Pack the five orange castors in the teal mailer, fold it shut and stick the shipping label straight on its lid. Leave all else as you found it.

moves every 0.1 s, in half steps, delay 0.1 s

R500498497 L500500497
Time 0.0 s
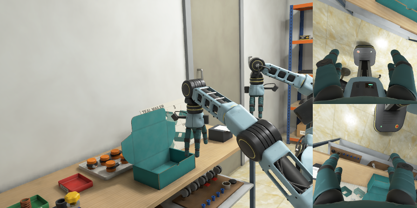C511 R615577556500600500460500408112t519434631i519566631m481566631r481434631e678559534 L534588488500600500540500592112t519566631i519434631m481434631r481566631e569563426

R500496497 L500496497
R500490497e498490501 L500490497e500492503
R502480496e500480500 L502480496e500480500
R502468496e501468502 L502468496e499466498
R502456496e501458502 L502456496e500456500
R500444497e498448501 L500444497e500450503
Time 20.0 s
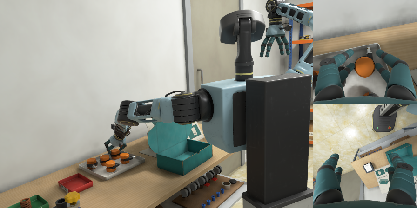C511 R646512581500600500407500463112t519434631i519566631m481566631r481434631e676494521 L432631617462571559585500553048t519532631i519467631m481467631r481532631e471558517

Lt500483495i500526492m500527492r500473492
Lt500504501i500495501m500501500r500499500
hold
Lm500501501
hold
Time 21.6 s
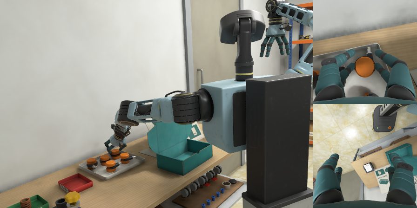C511 R646512581500600500407500463112t519434631i519566631m481566631r481434631e676494521 L432631617462571559585500553043t519530631i519471631m481469631r481531631e471558517

hold
L502498496r500493499
hold
hold
L502472496m500507499
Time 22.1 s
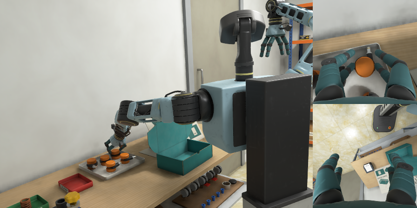C511 R646512581500600500407500463112t519434631i519566631m481566631r481434631e676494521 L432631616462571559584500553043t519530631i519471631m481469631r481531632e471558517

L504442495r500493498
L511406485499500498500r500492498
Re500500503 L522384472498498494500m500507498e462424453
L540380450495498489500m500508498
L558388430492498481500
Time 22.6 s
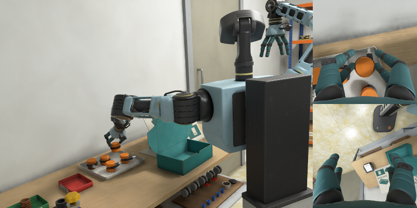C511 R646512581500600500407500463112t519434631i519566631m481566631r481434631e676494521 L434617614463572559584499554043t519530631i519471631m481469631r481530631e467551512

L571398413489498478500r500492499
L576406407488498476500
L580408405485498476500r500491499
L580410405485500476500m500509499
L581410404487500475500r500491498
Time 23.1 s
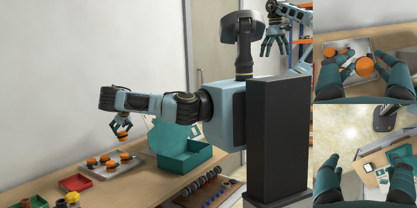C511 R646512581500600500407500463112t519434631i519566631m481566631r481434631e676494521 L447599599471579554583492556043t519530631i519470631m481469631r481531631e459538495

L581412404487498475500e490476426
L581412404487498475500
L580412405485498476500r500491498
L582414405485500476500m500510498
L588416409487500478500r500490498
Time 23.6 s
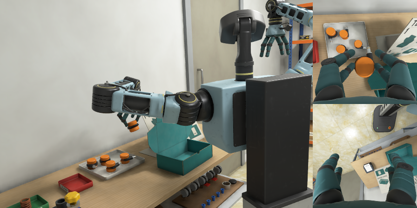C511 R646512581500600500407500463112t519434631i519566631m481566631r481434631e677494521 L465580578486587547579482558043t519530631i519470631m481469631r481530631e456534479

L597422412487500478500
L607430420489500481500m500511498
L621446432491502484500
L631464449495504489500e509468509
L639492475498508497500
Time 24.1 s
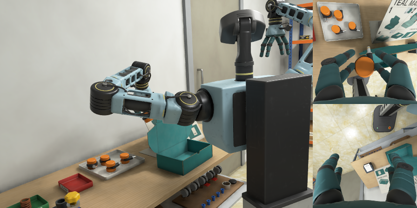C511 R646512581500600500407500463112t519434631i519566631m481566631r481434631e676494521 L485566562497591541577476559043t519530631i519470631m481469631r481530631e456533472

L639518502503510505500m500512498
L633544529508512511500
L622564551512512516500r500489498
L609578565514512520500e545460630
L599588575516512523500m500512498e558466638
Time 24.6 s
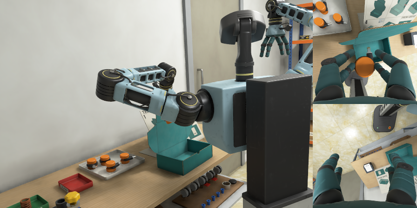C511 R646512581500600500407500463112t519434631i519566631m481566631r481434631e676494522 L511572566494589544582479554043t519530631i519470631m481469631r481530631e460524484

L590592579517512525500
L582596584518512526500m500513498
L577598585518512526500
L574600587518512526500
L573598586518514526500m500513497r500488498
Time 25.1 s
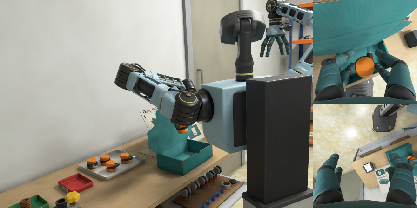C511 R646512581500600500407500463112t519434631i519566631m481566631r481434631e676494521 L527591583481582555588490546043t519530631i519470631m481470631r481530631e474520513

L570594583519512523500
L561580569517512520500
L548564554514508517500
L530540533510506510500r500487498
hold
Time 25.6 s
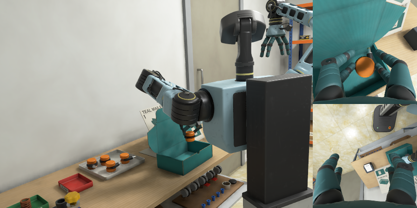C511 R647512581500600500407500463112t519434631i519566631m481566631r481434631e676494521 L539607599473572564592500539043t519530631i519470631m481470631r481531631e492530532

hold
Lr500486497
hold
hold
Lm500513497
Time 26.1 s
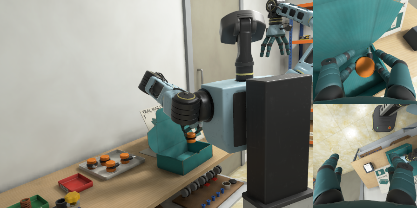C511 R646512581500600500407500463112t519434631i519566631m481566631r481434631e676494521 L540609600473571565593500538043t519530631i519470631m481470631r481531631e495532535

Lr500485497
L497500500
hold
Lr500485496
hold
hold
